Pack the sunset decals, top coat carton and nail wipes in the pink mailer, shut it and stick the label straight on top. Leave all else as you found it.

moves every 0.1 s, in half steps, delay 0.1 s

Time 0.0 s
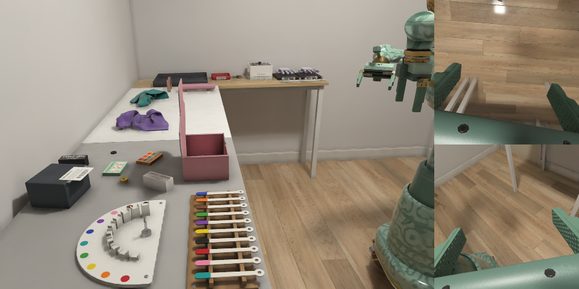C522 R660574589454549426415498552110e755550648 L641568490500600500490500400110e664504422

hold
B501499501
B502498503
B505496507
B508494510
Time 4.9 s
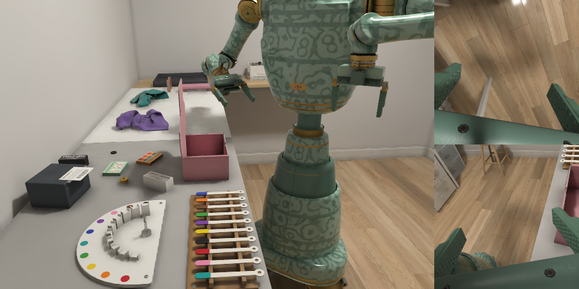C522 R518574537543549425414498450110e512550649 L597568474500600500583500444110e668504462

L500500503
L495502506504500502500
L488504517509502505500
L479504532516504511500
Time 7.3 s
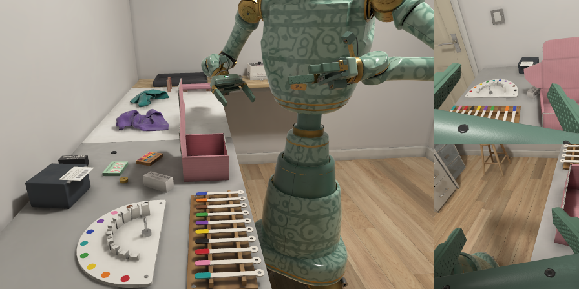C522 R518574537543549425414498450110e512550649 L553540456405506470474534590110e676534480

L576582431553446477500e519514528
L576584454548454478500e518512526
L575582472544460476500e516510523
L572574485539466475500e513508520
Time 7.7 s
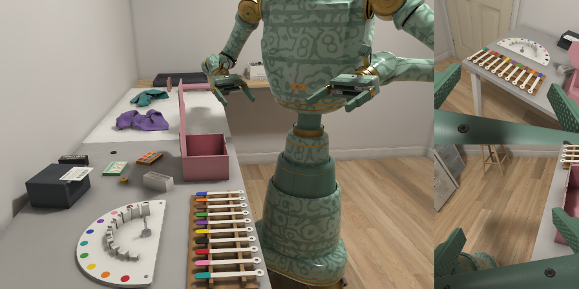C522 R518574537543549425414498450110e512550649 L568557444424536446445509583110e681537485

L565564495533472477500e512506519
L555554503527478479500e509506515
L546542507522484483500e507504512
L535532509517490486500e506504508
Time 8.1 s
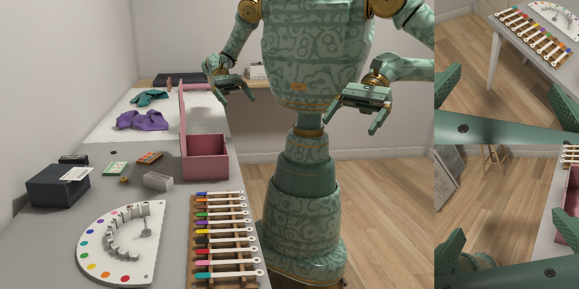C522 R518574537543549425414498450110e512550649 L582570443443560444431501572110e684538490

L523520507513494490500e504502505
L511510504506496495500e500500503
Le498500501
hold
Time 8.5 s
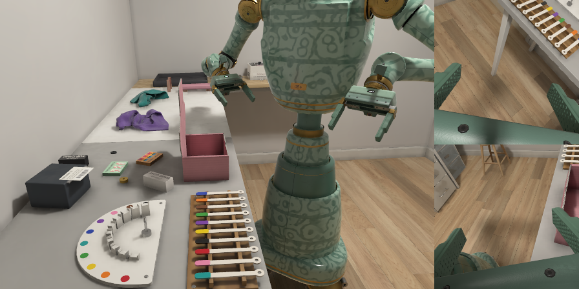C522 R518574537543549425414498450110e512550649 L585573444447566446428500570110e685538491

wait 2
R502498499
R506492495496498498500
R512484486488496497500e492500496
R520472474479496493500e484500492
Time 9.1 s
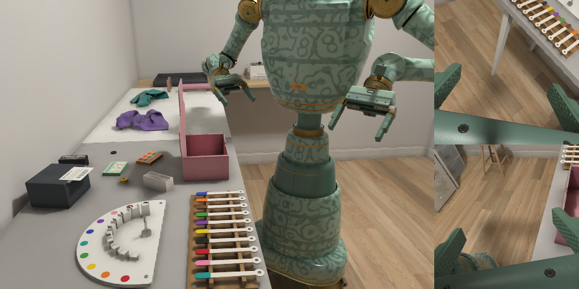C522 R519574537544549424414498449110e512551649 L585573444447566446428500570110e684538491

R525460463471496489500e480500488
R527450456466498486500e478502484
R524446453465502484500e472500481
R516446452465508481500e468500479
